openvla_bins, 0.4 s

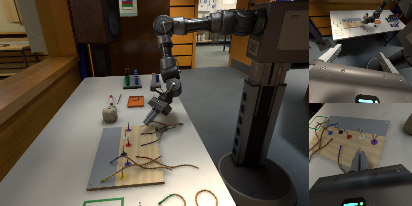R -36 88 882, -62 77 -16, -58 -32 75, 3. L 712 -196 470, -79 40 46, 35 -34 88, 110. Camera 492, -2 -91 -42

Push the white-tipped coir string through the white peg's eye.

125 134 114 128 171 152 1 128 128 128 128 128 128 255
